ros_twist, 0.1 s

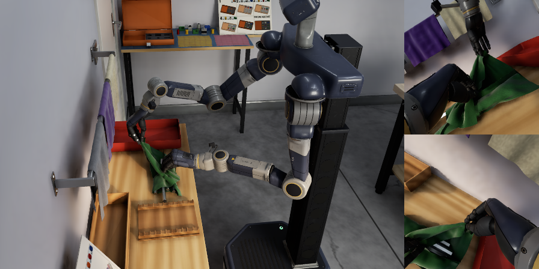R 636 -100 122, -13 18 -98, 99 0 -13, 0, tips 15 41 125, 25 50 126, 4 50 125, -13 47 121, -27 49 110. L 533 -11 48, 67 -23 -70, -70 11 -70, 0, tips 15 -38 125, 21 -49 125, 4 -48 126, -12 -48 122, -28 -52 110. Base. Camera 557 1322 1057, -11 -83 -54, -99 12 1

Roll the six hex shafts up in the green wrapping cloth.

right_twist: {linear: {x: 0.000, y: 0.000, z: 0.000}, angular: {x: 0.00, y: 0.00, z: 0.00}}
right_gripper: {position: 0.000}
right_thumb: {thumb_x: 0.000, thumb_y: 0.000, thumb_z: 0.000}
right_index: {index_x: 0.000, index_y: 0.000, index_z: 0.000}
right_middle: {middle_x: 0.000, middle_y: 0.000, middle_z: 0.000}
right_ring: {ring_x: 0.000, ring_y: 0.000, ring_z: 0.000}
right_little: {little_x: 0.000, little_y: 0.000, little_z: 0.000}
left_twist: {linear: {x: 0.000, y: 0.000, z: 0.000}, angular: {x: 0.00, y: 0.00, z: 0.00}}
left_gripper: {position: 0.000}
left_thumb: {thumb_x: -0.001, thumb_y: -0.011, thumb_z: 0.004}
left_index: {index_x: 0.000, index_y: 0.000, index_z: 0.000}
left_middle: {middle_x: 0.000, middle_y: 0.000, middle_z: 0.000}
left_ring: {ring_x: 0.000, ring_y: 0.000, ring_z: 0.000}
left_little: {little_x: 0.000, little_y: 0.000, little_z: 0.000}
cmd_vel: {linear: {x: 0.000, y: 0.000}, angular: {z: 0.00}}
